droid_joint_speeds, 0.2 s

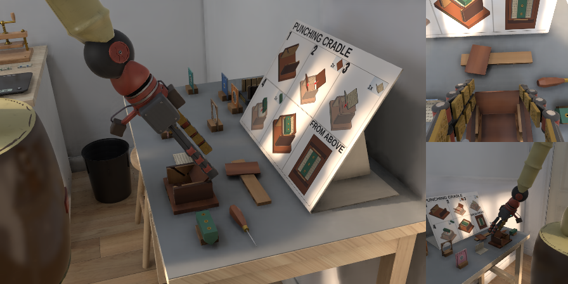R joints 10 -35 89 99 -36 -8 28, 477 -55 75, 54 -1 -84, -2 -100 0, 72. Torso joints 251. Camera 298 -777 509, 23 85 -47, 96 -29 -4

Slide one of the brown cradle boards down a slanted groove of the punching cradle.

[-0.01, -0.16, 0.15, -0.05, 0.07, 0.05, -0.08, 0.35, 0.000]
